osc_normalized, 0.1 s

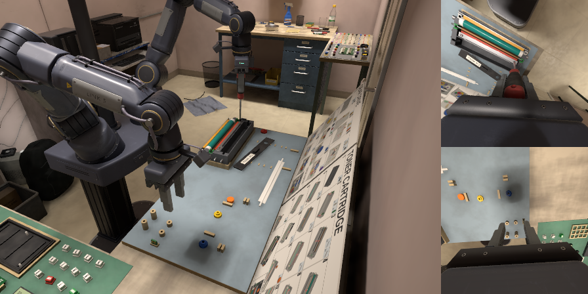R 504 -338 167, 0 0 -100, 1 -100 0, 40. L 445 229 220, 0 0 -100, -38 92 0, 33. Base. Camera 818 -738 636, -36 75 -55, 91 42 -2

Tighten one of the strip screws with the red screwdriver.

[0.000, 0.000, 0.000, 0.000, 0.000, 0.000, 0.27, 0.000, -0.001, 0.011, 0.001, 0.001, 0.352, 1.00, 0.000, 0.000, 0.000]
